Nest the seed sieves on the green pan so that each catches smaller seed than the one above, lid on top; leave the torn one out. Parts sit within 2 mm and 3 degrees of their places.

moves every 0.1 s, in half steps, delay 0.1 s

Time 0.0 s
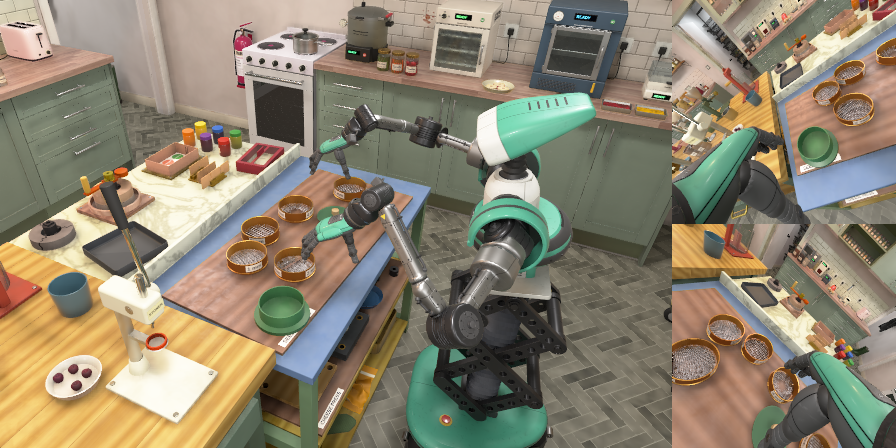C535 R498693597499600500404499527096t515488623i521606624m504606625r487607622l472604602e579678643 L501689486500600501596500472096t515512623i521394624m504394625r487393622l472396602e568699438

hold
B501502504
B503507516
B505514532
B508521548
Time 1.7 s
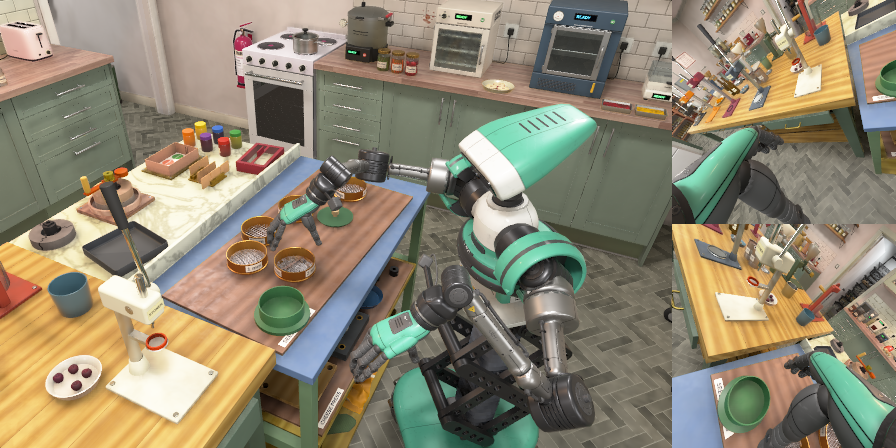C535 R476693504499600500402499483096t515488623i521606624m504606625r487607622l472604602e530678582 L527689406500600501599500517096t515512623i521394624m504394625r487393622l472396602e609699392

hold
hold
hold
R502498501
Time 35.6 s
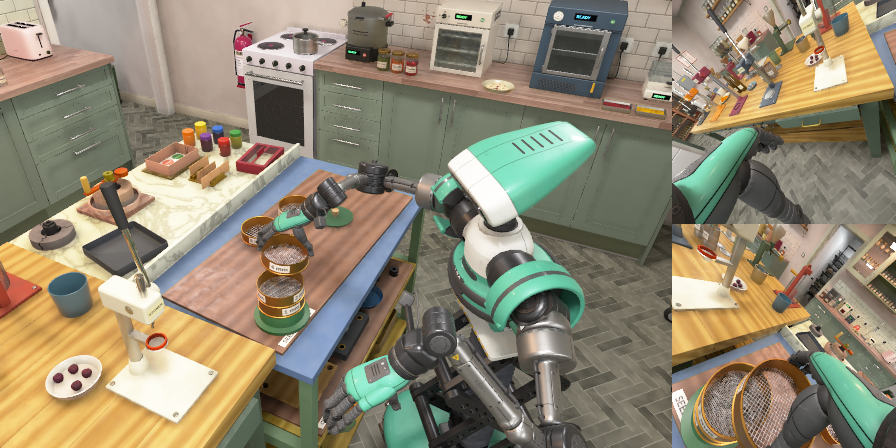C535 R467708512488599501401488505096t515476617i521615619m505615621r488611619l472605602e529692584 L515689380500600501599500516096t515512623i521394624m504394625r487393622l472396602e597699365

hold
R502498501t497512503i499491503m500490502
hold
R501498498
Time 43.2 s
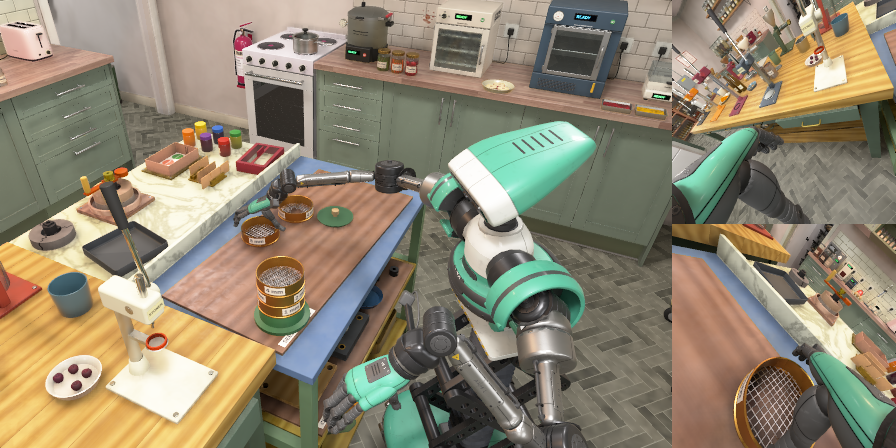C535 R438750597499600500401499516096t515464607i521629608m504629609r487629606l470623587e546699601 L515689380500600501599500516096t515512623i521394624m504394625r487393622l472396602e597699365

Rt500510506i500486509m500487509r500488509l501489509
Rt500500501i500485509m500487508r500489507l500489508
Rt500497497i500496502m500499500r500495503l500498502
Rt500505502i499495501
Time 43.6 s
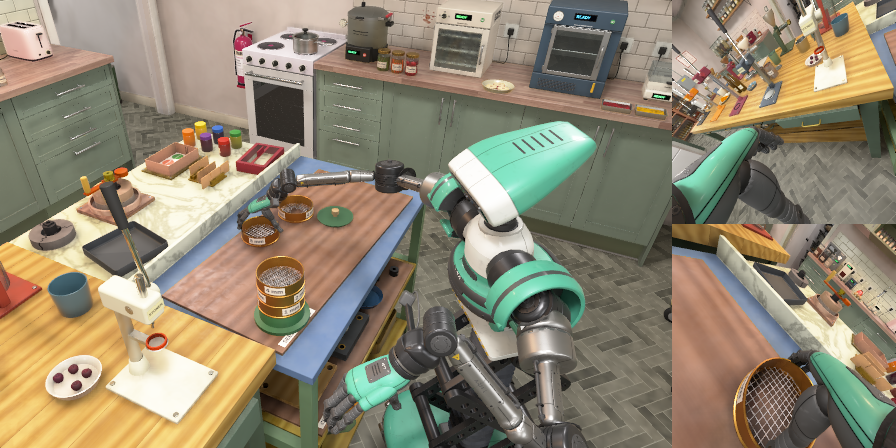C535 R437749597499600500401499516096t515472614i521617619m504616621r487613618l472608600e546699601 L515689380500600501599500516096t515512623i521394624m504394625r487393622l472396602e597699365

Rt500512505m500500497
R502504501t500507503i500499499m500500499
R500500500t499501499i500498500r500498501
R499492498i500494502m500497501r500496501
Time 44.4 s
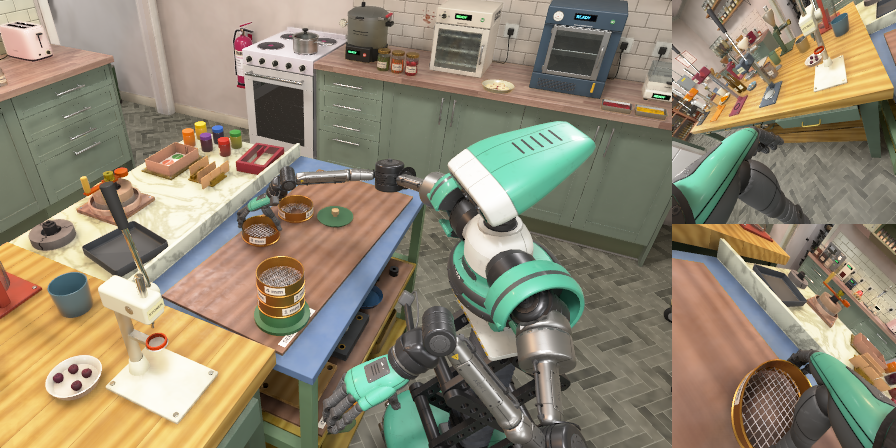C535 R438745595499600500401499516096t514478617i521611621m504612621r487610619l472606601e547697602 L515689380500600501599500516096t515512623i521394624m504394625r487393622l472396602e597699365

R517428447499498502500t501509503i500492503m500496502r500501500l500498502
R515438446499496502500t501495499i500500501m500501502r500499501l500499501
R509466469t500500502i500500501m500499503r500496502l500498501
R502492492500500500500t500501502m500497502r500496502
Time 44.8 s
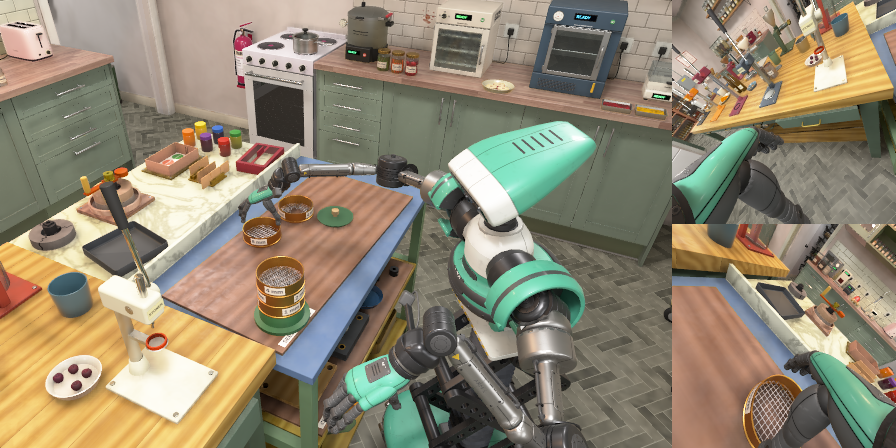C535 R441733586498600500401498514096t515485620i521604624m504608623r487610619l472604602e548695603 L515689380500600501599500516096t515512623i521394624m504394625r487393622l472396602e597699365

Rt500507503i500498501m500495501r500496501
Rt500508503i500497501m500497501
Rt500502501i500499500m500499500
R501500504t500496498i500505497m500505498r500505499l499508495
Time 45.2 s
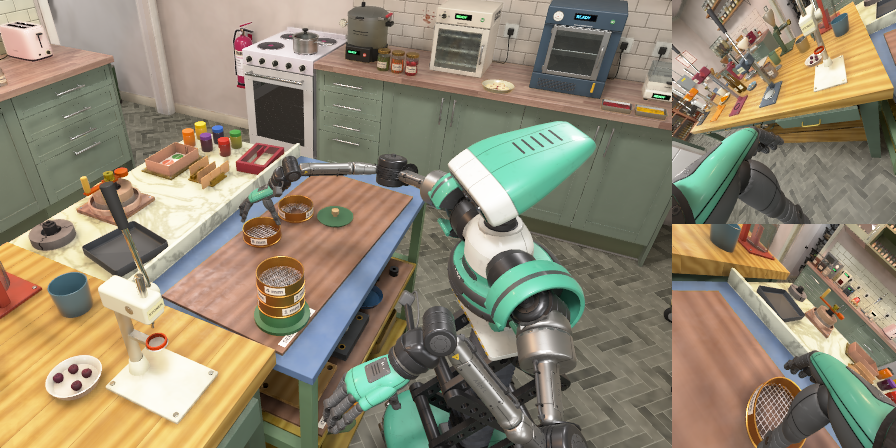C535 R441732585498600500401498515096t515489623i521603625m504605626r487605621l473600605e548694603 L515689380500600501599500516096t515512623i521394624m504394625r487393622l472396602e597700365

R498500522t500489495i500512494m500511495r500511495l499513492
R494506542501502498500t500487493i500514492m500512493r500515491l499516488
R492512550t501484490i500514490m500513490r500515489l498516486
R493518546501502498500t499484487i500514489m500512490r500515489l497515485
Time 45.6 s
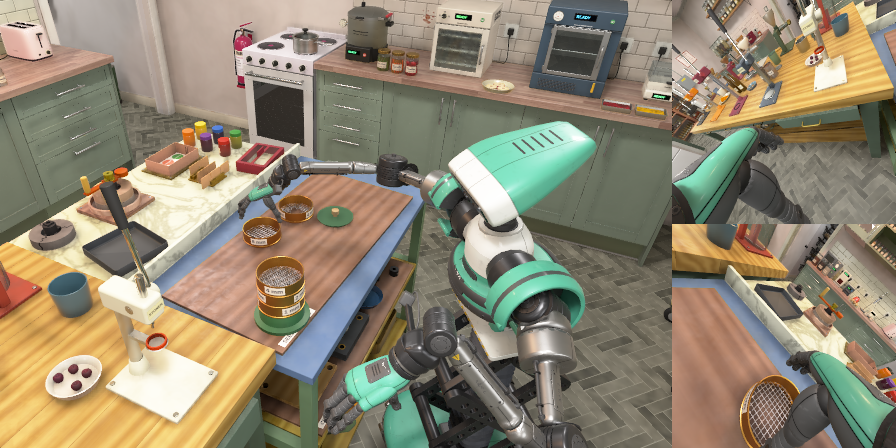C535 R440732590498600500401498515096t515479619i521614619m504615621r487616616l472610598e548694603 L515689380500600501599500516096t515512623i521394624m504394625r487393622l472396602e597699365

R496522530501502498500t499490491i500512490m500511491r500509493
R498520514m500508494r500505495
Rt500499498r500502498
hold
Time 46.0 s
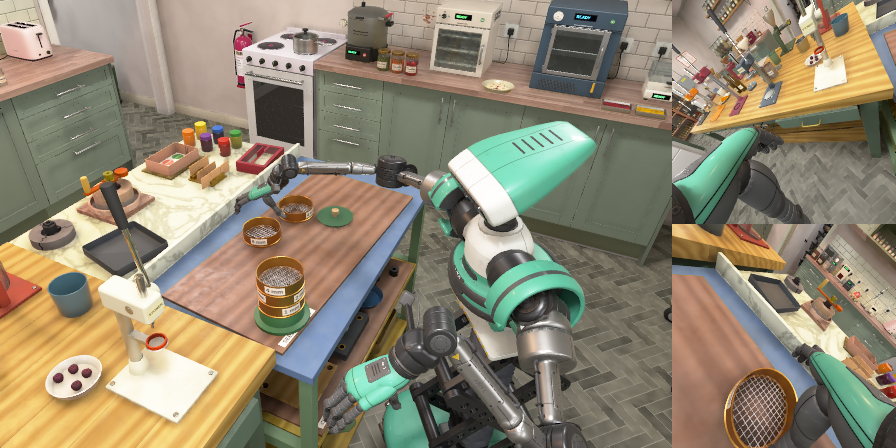C535 R439737596500600500401500516096t515465607i521629607m504629609r487630605l469625583e547695603 L515689380500600501599500516096t515512623i521394624m504394625r487393622l472396602e597700365

hold
hold
R501524498
R501548498499500498500
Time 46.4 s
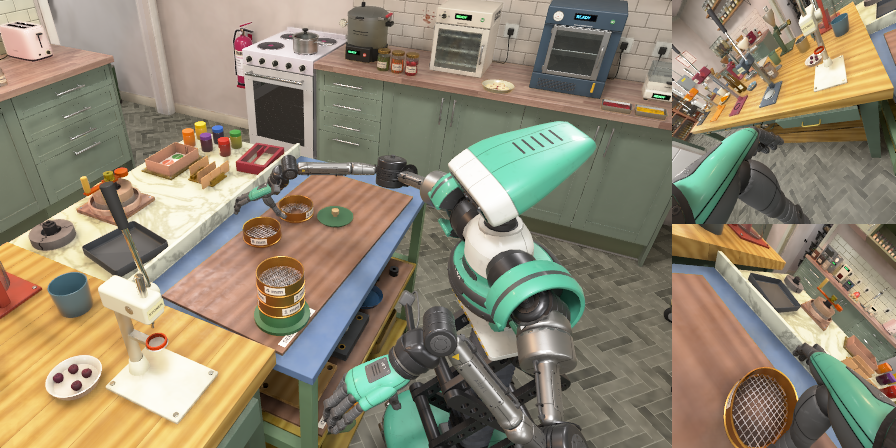C535 R439738596499600500401499516096t515464606i521630607m504630608r487631604l469625583e547696603 L515689380500600501599500516096t515512623i521394624m504394625r487393622l472396602e597699365

R501556498
R499546498
R500534500
R502522501
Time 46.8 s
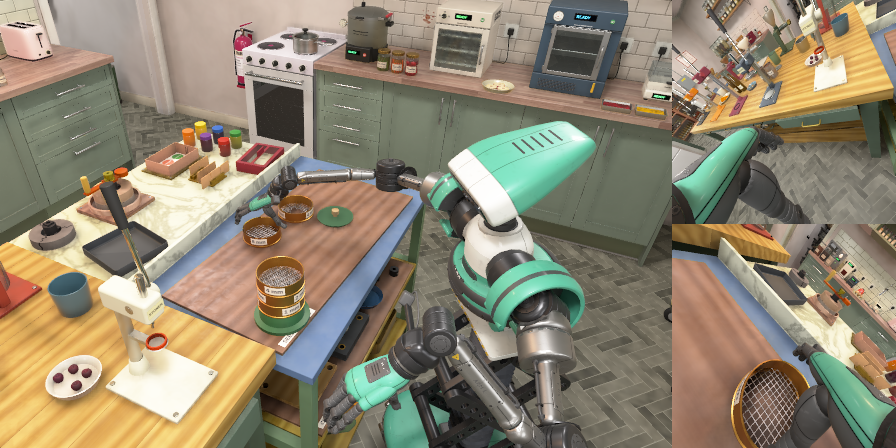C535 R439748596501600500401501516096t515464606i521630607m504630608r487631604l469625583e547698602 L515689380500600501599500516096t515512623i521394624m504394625r487393622l472396602e597700365

R500510500
hold
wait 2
Rt500505505i500495505m500495505r500494505l502495506
Rt500511509i500489509m500489509r500489509l503490510
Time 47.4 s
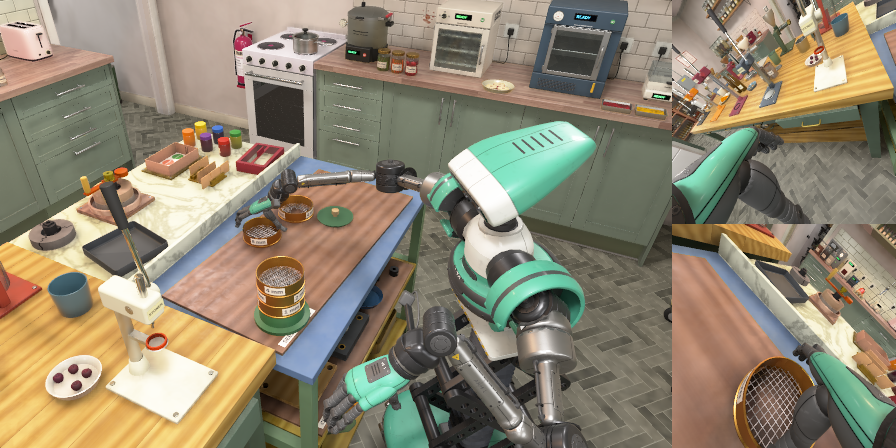C535 R439750596501600500401501516096t515464606i521629607m504630608r487631605l469625583e547699602 L515689380500600501599500516096t515512623i521394624m504394625r487393622l472396602e597699365

Rt500511509i500489510m500488510r500488510l502490511
Rt500508507i500489509m500488509r500488509l501490509
Rt501499501i500488508m500488508r500488508l500491508
Rt500497497i500497501m500499499r500496502l500497503
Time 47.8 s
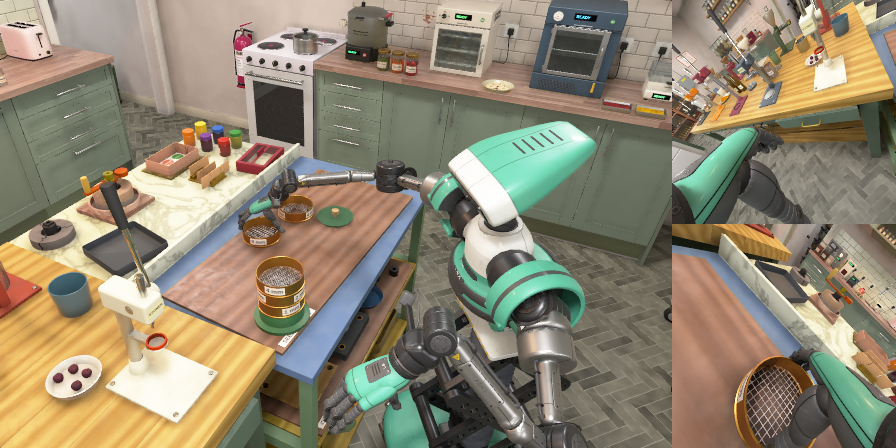C535 R439749596500600500401500516096t515473615i521619617m504618620r487616617l472612597e547699602 L515689380500600501599500516096t515512623i521394624m504394625r487393622l472396602e597699365

R502504501500500500500t500505501i500496500m500501497
Rt500516507i500496500m500502497
R502498501t500514506i500497500m500498500
R500496500t499511505i500490505m500491504r500498501l500499500
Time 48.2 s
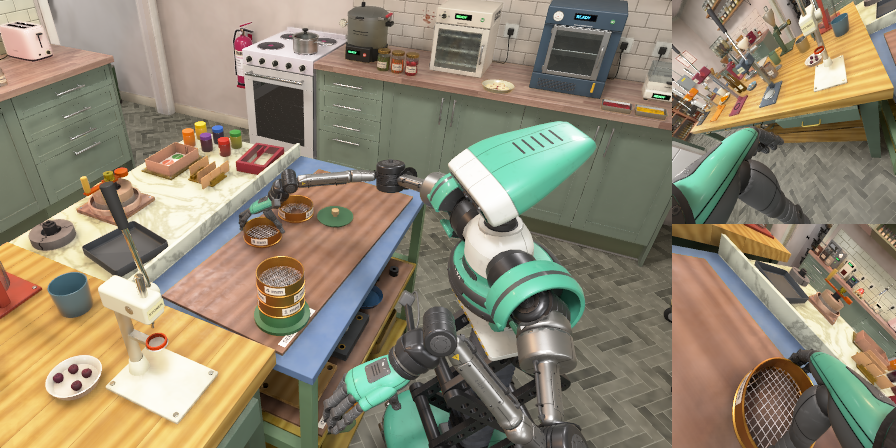C535 R439750596501600500401501516096t516476616i521617617m504618618r487614618l472610599e547699602 L515689380500600501599500516096t515512623i521394624m504394625r487393622l472396602e597700365

R499490498t499513504i500486506m500489504l500497502
R499480496t498513504m500488504r501496502
R503464490m500490503r501496501
R507450481
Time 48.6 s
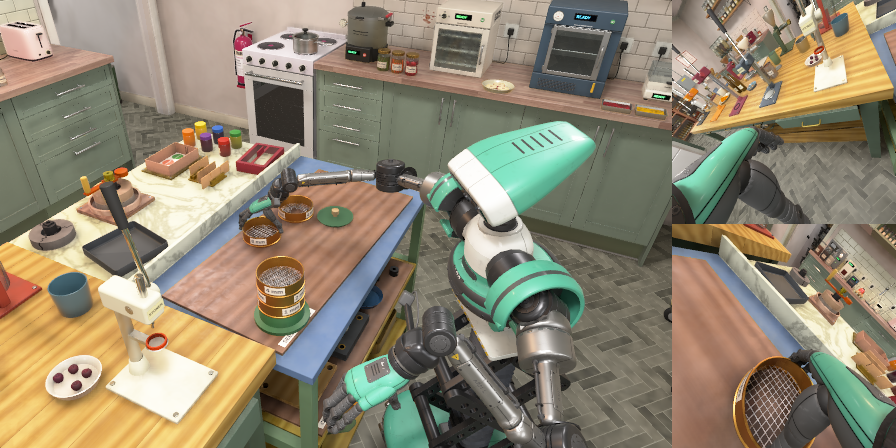C535 R439747595501600500401501516096t516477617i521617618m504617620r487613618l472605602e547698602 L515689380500600501599500516096t515512623i521394624m504394625r487393622l472396602e597700365

R510436463501498502500t496513504m500489503r501496502l500501499
R515426446501496504500
R519422433
R521426425499496502500t497512504r501494502
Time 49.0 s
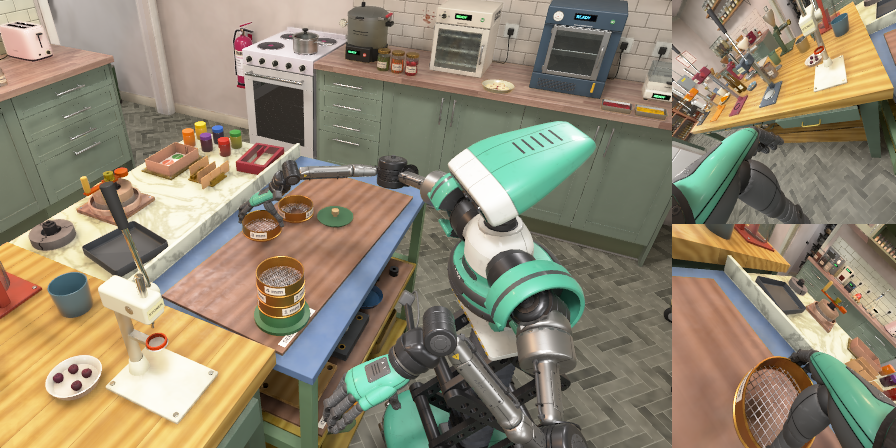C535 R442734587498600500401498515096t516477617i521617618m504617620r487613619l473603603e549694604 L515689380500600501599500516096t515512623i521394624m504394625r487393622l472396602e597699365

R521430419499496502500
R523434417501496504500
R524436415501496504500
R524440413499496502500
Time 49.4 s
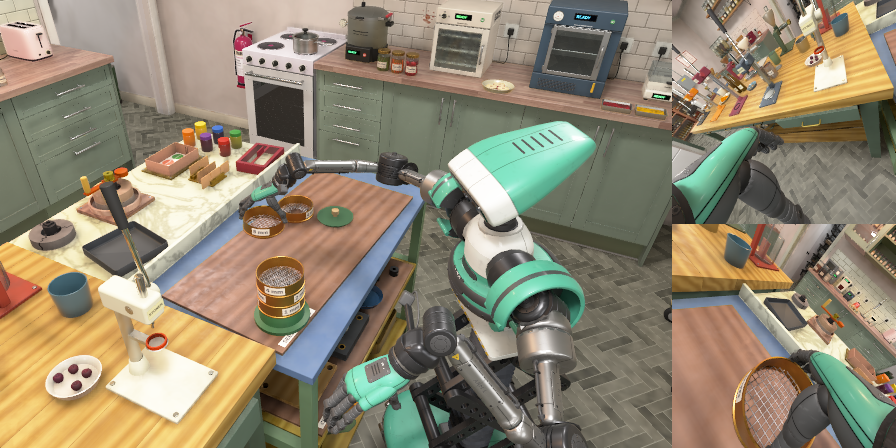C535 R446720570495600501401495512096t515477617i521616618m504616620r488613619l473603603e547692603 L515689380500600501599500516096t515512623i521394624m504394625r487393622l472396602e597699365

R525442411499496502500
R525446409501496502500
R525448409501496502500
R526450408501496504500
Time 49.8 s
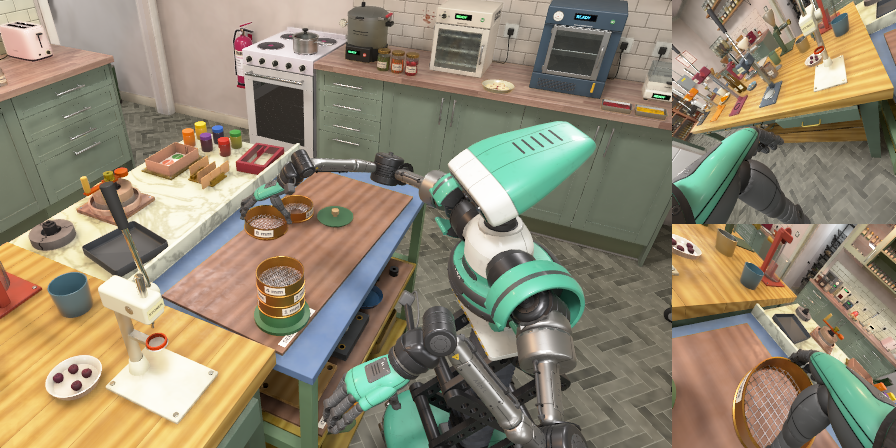C535 R451709552494600501401493510096t515476617i521616618m504616620r488612619l473603603e541691598 L515689380500600501599500516096t515512623i521394624m504394625r487393622l472396602e597699365

R528452408499496504500t496512504i499488505
R528456406499496502500
R527460404501496502500
R527466402501496504500
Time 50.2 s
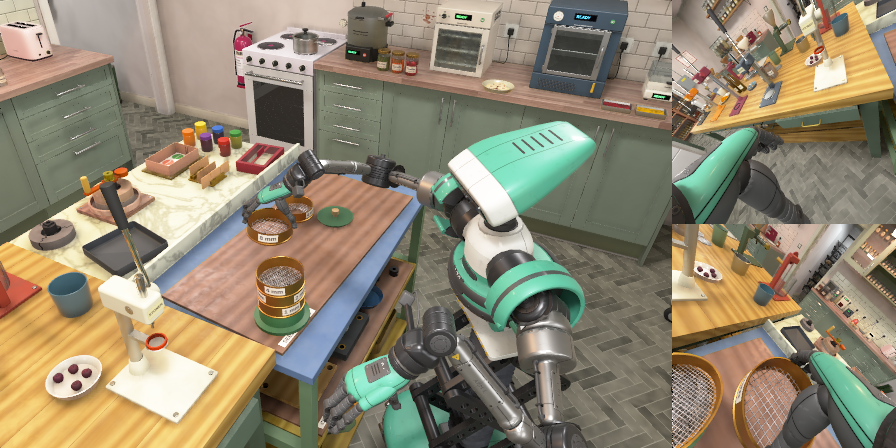C535 R456700535491600500401491508096t515476617i521616618m504616620r488612619l473603603e535690592 L515689380500600501599500516096t515512623i521394624m504394625r487393622l472396602e597699365

R526476408501496504500
R522488421499496502500
R518502445
R511514470499498502500r500494502
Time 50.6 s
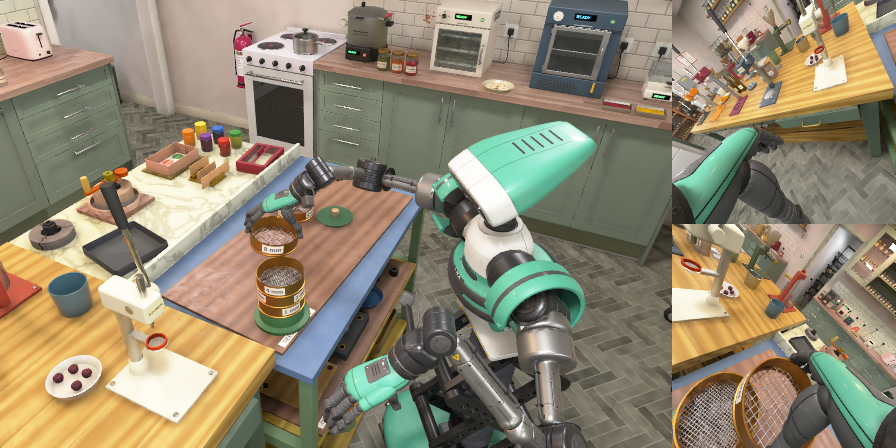C535 R462696514489599500401489505096t515476617i521616618m504616620r488612619l473603603e527688581 L515689380500600501599500516096t515512623i521394624m504394625r487393622l472396602e597699365

R506514487
R503508497
hold
R500498500
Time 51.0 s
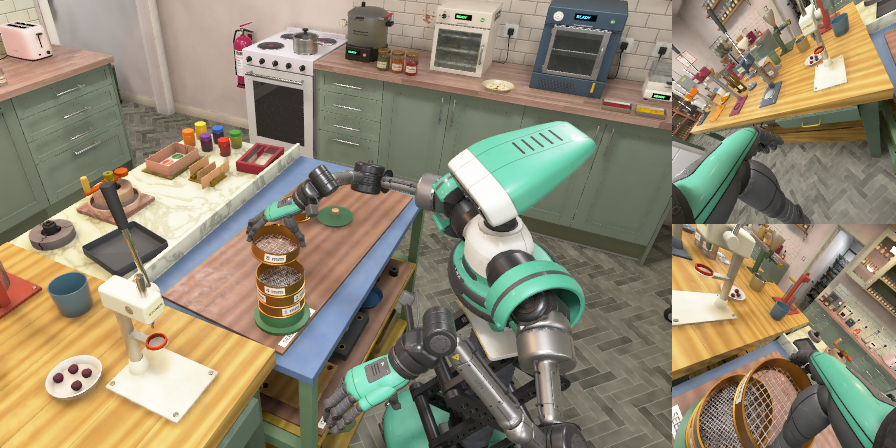C535 R463698511488599500401488504096t515476617i521616618m504616620r487612619l473603603e527689580 L515689380500600501599500516096t515512623i521394624m504394625r487393622l472396602e597699365

Rt497511503i500489504m501490502r501494502
R504502487
R512510464
R517520455
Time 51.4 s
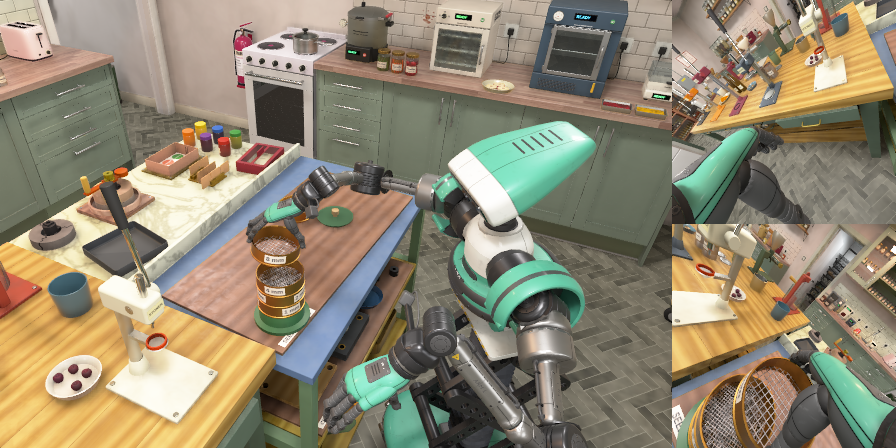C535 R463699510488599500401488504096t515476617i521616618m505616620r487612619l473603603e527689580 L515689380500600501599500516096t515512623i521394624m504394625r487393622l472396602e597699365

R513528462499500498500
R508532479
R504530493
R504522501
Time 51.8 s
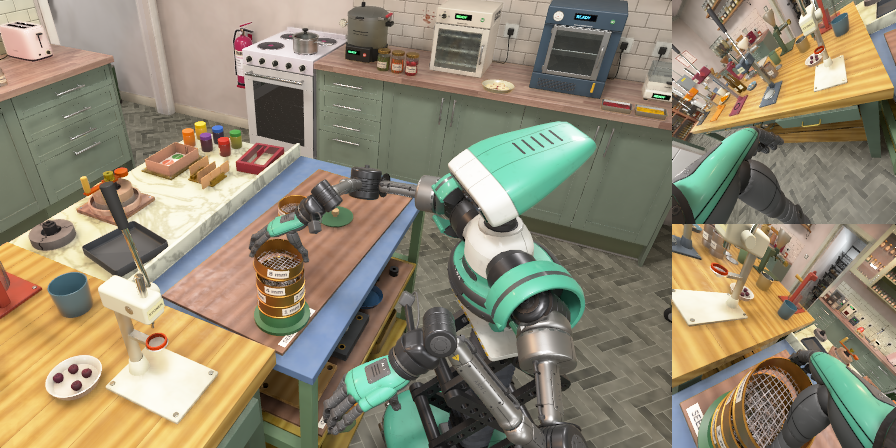C535 R465706503489599500401489504096t515477617i521616618m505616620r487612619l473604603e525691576 L515689380500600501599500516096t515512623i521394624m504394625r487393622l472396602e597700365

R504512501501500498500t495510503m500489503r501492502
R504506501500500494500
R501506498499500489500
R496506499499500489500
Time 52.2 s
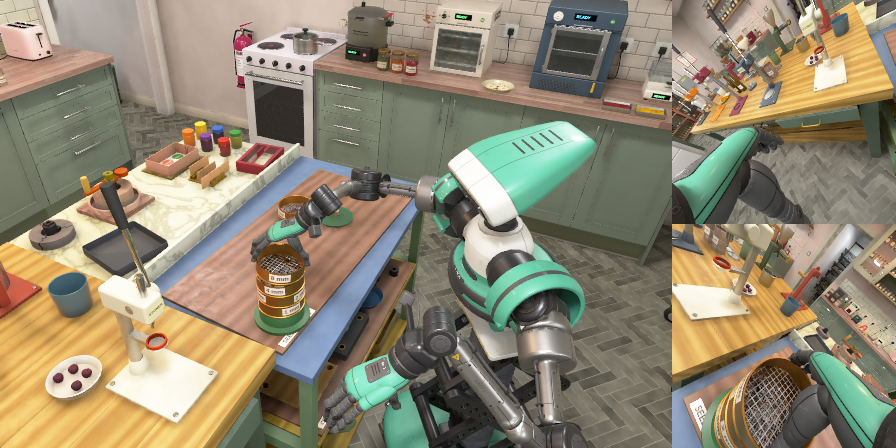C535 R466708503492600499400492504096t515476617i521616618m505616621r487612619l473604602e525692576 L515689380500600501599500516096t515512623i521394624m504394625r487393622l472396602e597699365

R494504500499500489500
R494504500500500492500
R496506499500500492500
R498504499
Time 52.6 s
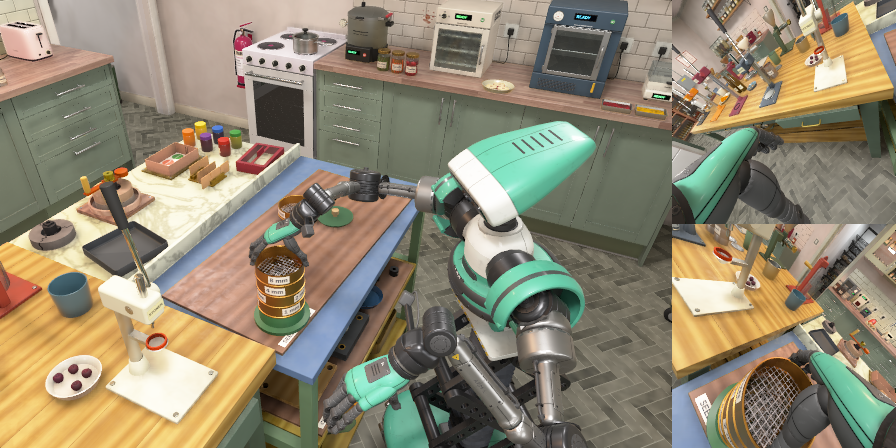C535 R465710503499600499400499504096t515476617i521616618m505616621r487612619l473604602e524692575 L515689380500600501599500516096t515512623i521394624m504394625r487393622l472396602e597699365

hold
Rt495509502i499490504r501493502
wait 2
Rt499504502i500494502m500494501r501496501l500501499
Rt500499500i500499500m500499500r500499500l500499500
R500498500t500499499i500500499m500501499r500501500l500501499
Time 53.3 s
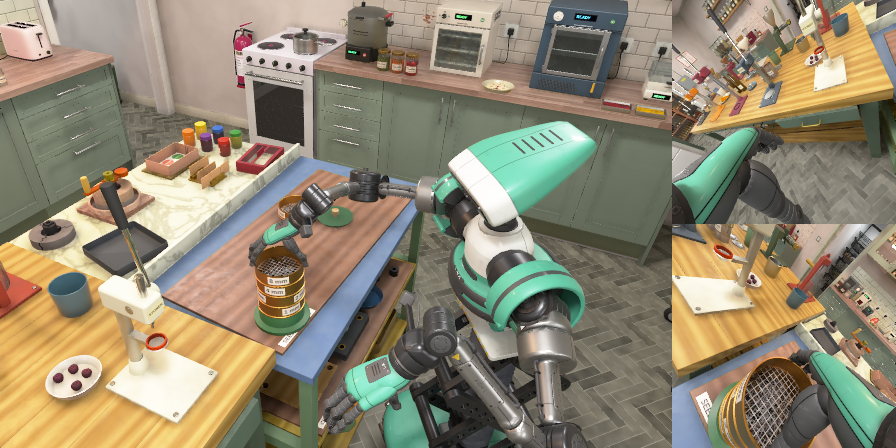C535 R465710503500600499400501504096t516476617i521617618m505616620r487612619l473603603e524692574 L515689380500600501599500516096t515512623i521394624m504394625r487393622l472396602e597700365

R500496500t499499499i500502499m500501499r500502499l499504498
R500490500t498498499i500502499m500502499r500502499l499505497
R500484500t499497497i500503498m500502498r500502498
R500476500t499494495i500506495m500507494r500510492l500509493
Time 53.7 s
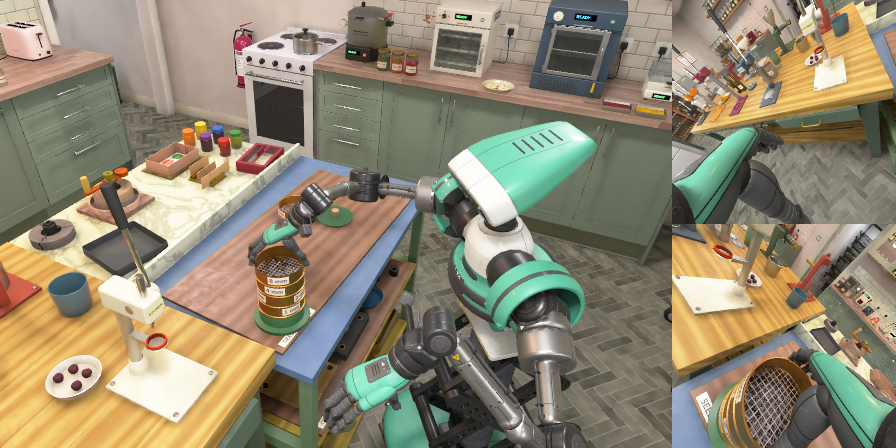C535 R465709503501600499400501504096t515473616i521619616m505619619r487615617l473604602e524691574 L515689380500600501599500516096t515512623i521394624m504394625r487393622l472396602e597699365

R500470500i500504496l499514489
R500478500t500497498m500504497
Rt501500500r500503498
Rl499504496
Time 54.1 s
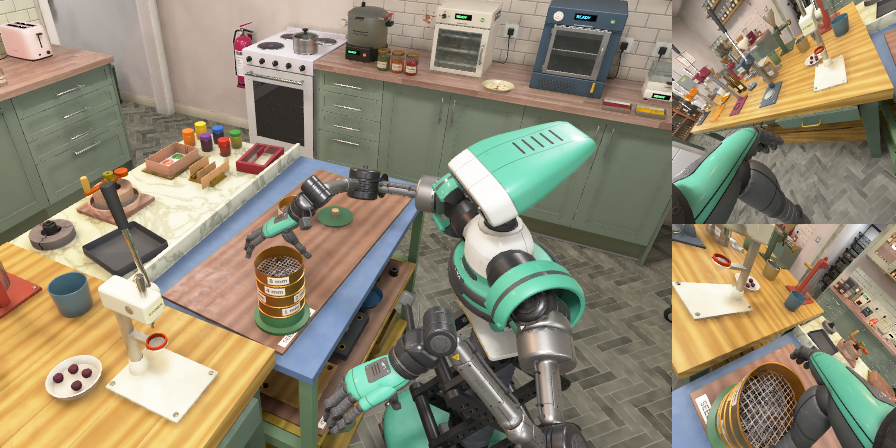C535 R465704503501600499400501504096t514468611i521624612m504625613r487624610l472615594e523689573 L515689380500600501599500516096t515512623i521394624m504394625r487393622l472396602e597699365

Rl499504496
Rt500501500
hold
R505496512t500506504i500496504m500493505r500495504l501493507
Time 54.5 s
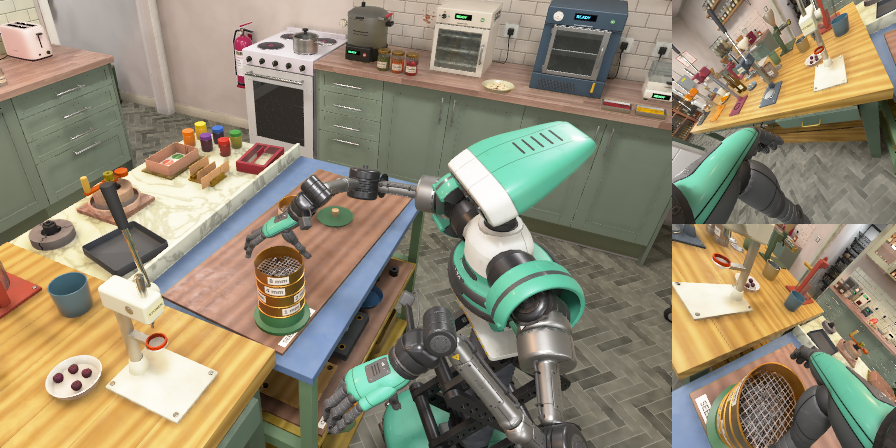C535 R465704503501600499400501504096t515469611i521624612m504625614r487625609l471620589e523689573 L515689380500600501599500516096t515512623i521394624m504394625r487393622l472396602e597700365

R513490537500502500500t500510507i500490507m500488508r500489508l501489510
R520492568500506500500t500510506i500488508m500487508r500488508l501489509
R528500593500508500500t500507504i500488508m499487507r500488508l500489507
R532512607500510500500t500504502i500490506m499488504r500488505l500490506
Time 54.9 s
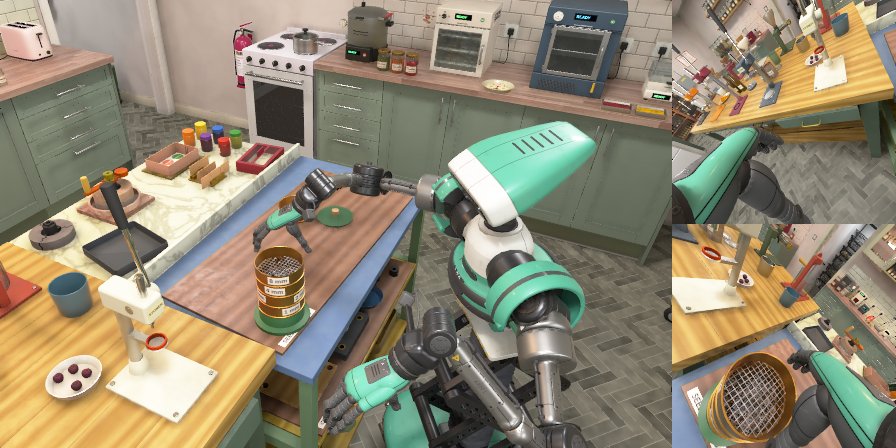C535 R468704515500600499400500508096t515480619i521612621m504610623r487612619l472607601e529690583 L515689380500600501599500516096t515512623i521394624m504394625r487393622l472396602e597700365

R534518609501510498500t500504502i500488504m500488502r500488503l500492505
R532520607501508498500t500506503i500487502m500490500r500488501
R531522606501508498500t500507503i500491501m500488500r500488500l500496502
R531526606500508500500t500510503i500490500m500487500r500488500l500494503
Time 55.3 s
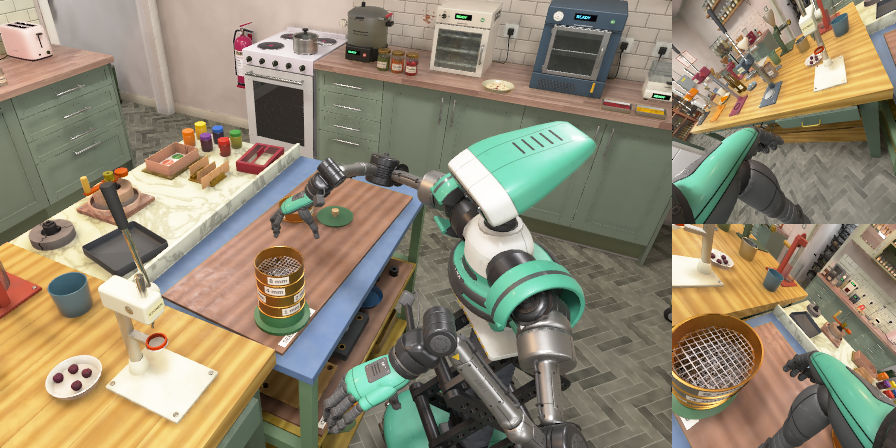C535 R475708537501600499401501514094t515487622i521596625m504595625r487596622l472598606e544690601 L515689380500600501599500516096t515512623i521394624m504394625r487393622l472396602e597700365

R532526607500510500500t500510502i500488500m500487500r500488500l500491503
R532528607501510498500t500508501i500488500m500488500r500488500l501492503
R532528607501510498500t500510500i500489500m500495500r500495500l501491501
R531528606502508501500t500513500i500495500m500496500r500495500l500493500
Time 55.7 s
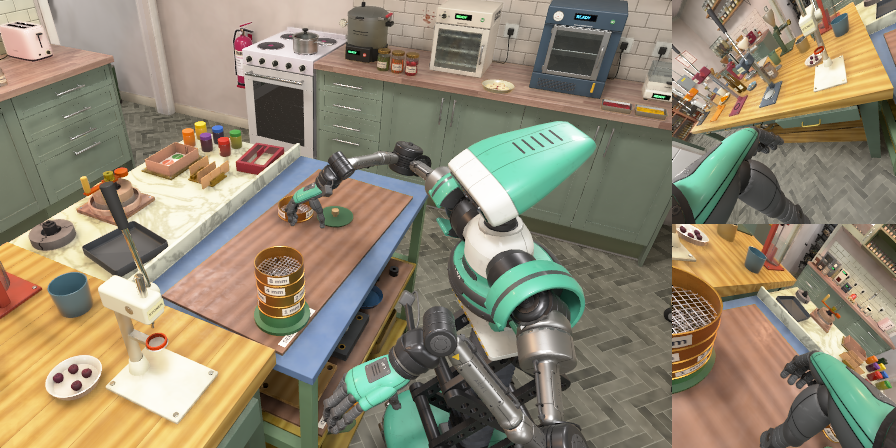C535 R481713557501600499402501520070t515497624i521584625m504581625r487582622l472589609e559687611 L515689380500600501599500516096t515512623i521394624m504394625r487393622l472396602e597700365

R533528605502508501500t500513500i500496500
R533530605500510500500t500504500i500499500m500500501l500497500
R531530604500510500500t500505500i500495500m500497500
R531532606500510500500t500502500i500499500m500499500e583466500
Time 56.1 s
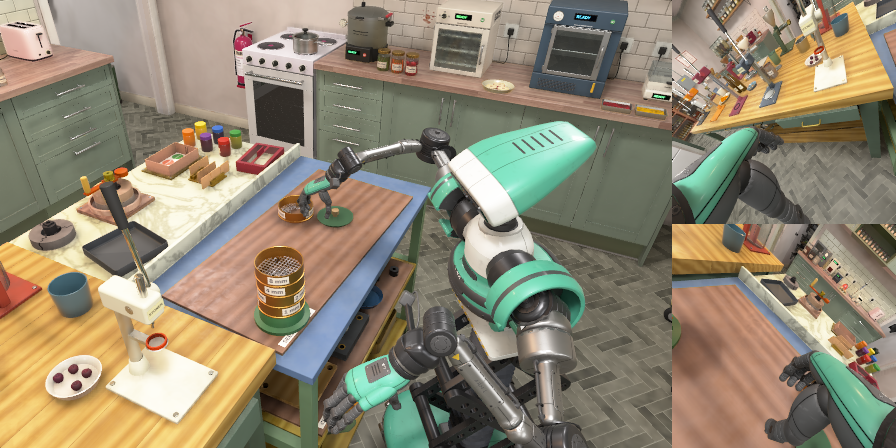C535 R488720582500600500404500527054t515509624i521578625m504579625r487579622l473582609e586676617 L515689380500600501599500516096t515512623i521394624m504394625r487393622l472396602e597700365

R531532606500508500500t500506500e574474496
R531532604500508500500t500507500i500498500m500499500e566478494
R531532604500510500500t500502500i500501500m500501500
R531534604502510501500t500501500
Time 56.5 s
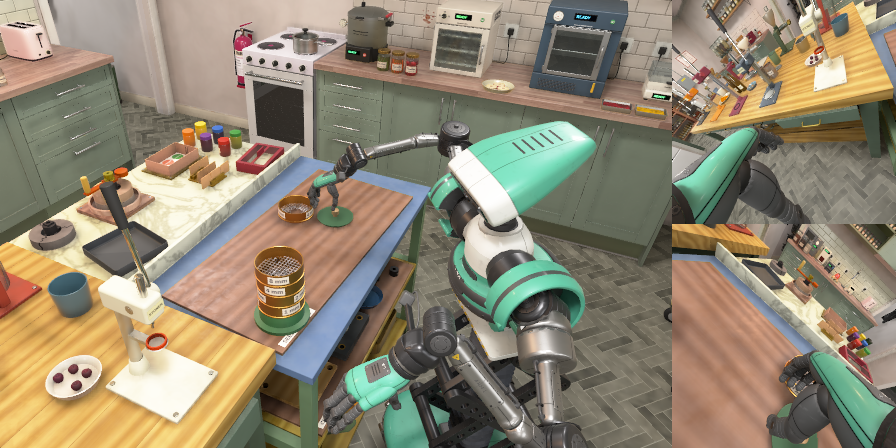C535 R494727604500600499405500533046t515516624i521576625m504578625r487579622l473581609e600671616 L515689380500600501599500516096t515512623i521394624m504394625r487393622l472396602e597699365

R531536604502510501500t500499500m500501500
R529536595502508501500
R526534584500508500500e520500495
R521528566500506500500
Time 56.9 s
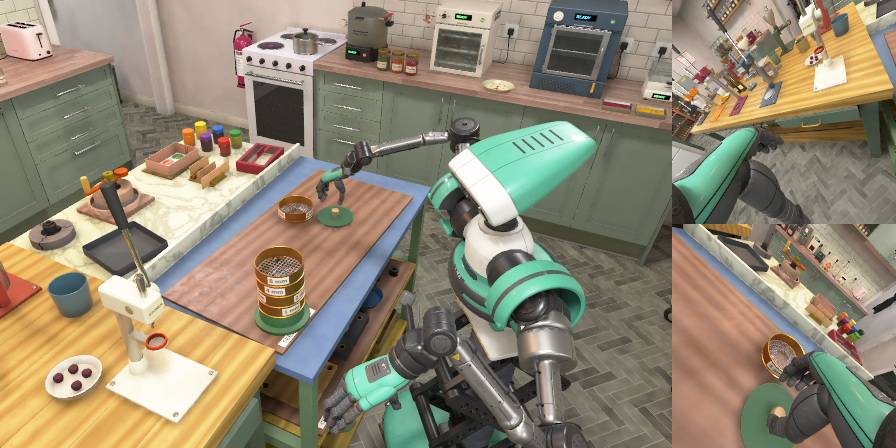C535 R500734622500600500407500538048t515515624i521578625m504579625r487579622l473581609e605668615 L515689380500600501599500516096t515512623i521394624m504394625r487393622l472396602e597699365

R513522543500504500500
R508514525
hold
R501502502
